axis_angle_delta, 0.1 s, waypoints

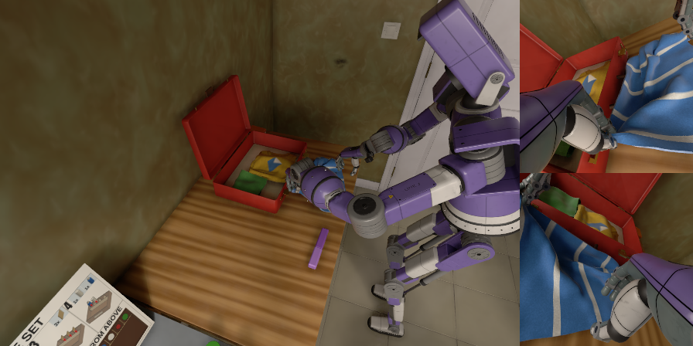R 373 -94 107, 1 -1 -100, 94 -34 1, 42, tips 15 18 124, 21 75 125, 4 75 125, -12 76 121. L 543 82 111, 0 0 -100, -52 85 0, 1, tips 15 -37 126, 21 -52 126, 4 -53 125, -13 -47 122. Base. Camera 344 953 1009, 28 -68 -67, -94 -35 -3

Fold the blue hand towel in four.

right position: -0.2 3.9 -1.1; rotation: 0.00 -0.12 -0.99 8.1; gripper: 4.2; thumb: 0.0 0.0 0.0; middle: 0.0 0.0 0.0
left position: 0.0 0.0 0.0; rotation: 0.13 0.05 -0.99 0.6; gripper: 0.0; thumb: 0.3 -2.9 -1.2; index: -0.1 1.7 -0.7; middle: 0.1 0.7 -0.4; ring: 0.0 0.0 0.0
base: 0.0 0.0 0.0
